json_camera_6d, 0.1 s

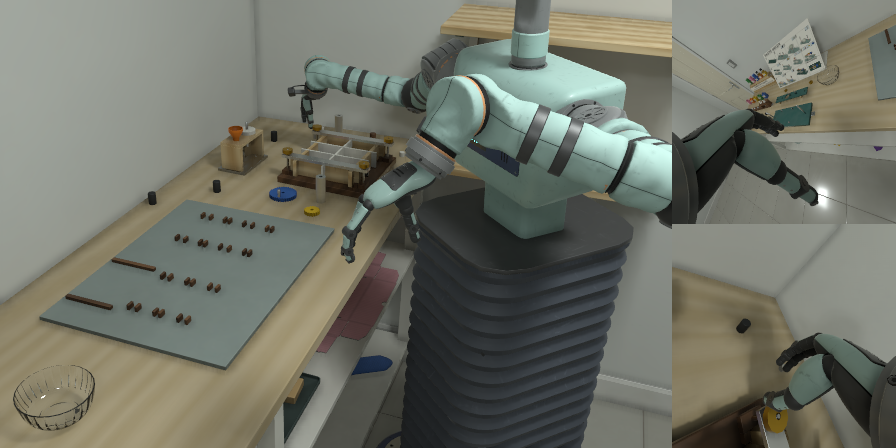R -81 -299 2098, -2 88 48, -21 -47 86, 37, tips 10 13 104, 20 62 105, 5 63 105. L 60 25 932, -2 88 48, 91 -19 38, 81, tips 13 10 103, 18 -89 104, 3 -90 105. Base. Camera 828, 2 -88 -48
{"right": {"position": [-0.081, -0.299, 2.098], "rotation": [-0.978, 0.080, -0.190, -0.206, -0.472, 0.857], "gripper": 0.037, "thumb": [0.010, 0.013, 0.104], "index": [0.020, 0.062, 0.105], "middle": [0.005, 0.063, 0.105]}, "left": {"position": [0.060, 0.025, 0.932], "rotation": [-0.422, -0.439, 0.793, 0.906, -0.189, 0.378], "gripper": 0.081, "thumb": [0.013, 0.010, 0.103], "index": [0.018, -0.089, 0.104], "middle": [0.003, -0.090, 0.105]}, "base": [0.000, 0.000, 0.000]}

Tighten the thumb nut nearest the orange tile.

{"right": {"position": [-0.083, -0.305, 2.096], "rotation": [-0.977, 0.082, -0.196, -0.211, -0.473, 0.855], "gripper": 0.049, "thumb": [0.005, 0.002, 0.103], "index": [0.020, 0.063, 0.105], "middle": [0.005, 0.064, 0.105]}, "left": {"position": [0.060, 0.025, 0.932], "rotation": [-0.422, -0.439, 0.793, 0.906, -0.188, 0.378], "gripper": 0.081, "thumb": [0.013, 0.010, 0.103], "index": [0.018, -0.089, 0.104], "middle": [0.003, -0.090, 0.105]}, "base": [0.000, 0.000, 0.000]}
